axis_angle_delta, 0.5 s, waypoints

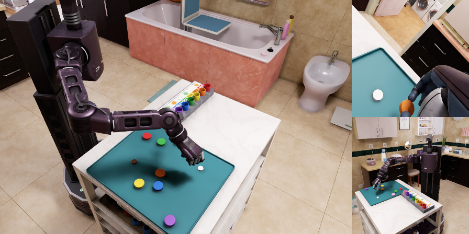R 574 -411 80, 0 0 -100, 91 -41 0, 10, tips 14 21 91, 15 50 92, 5 37 57, -8 35 51, -18 34 46. Base. Camera 559 -996 823, -6 74 -67, 100 9 1

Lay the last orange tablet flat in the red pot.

position: 1.6 12.9 0.2; rotation: -0.01 -0.01 1.00 9.2; gripper: 0.0; thumb: 0.0 0.2 -0.1; index: 0.1 -0.5 -0.2; middle: 0.0 0.0 -0.1; ring: 0.0 0.0 0.0; little: 0.0 0.0 0.0
base: 0.0 0.0 0.0
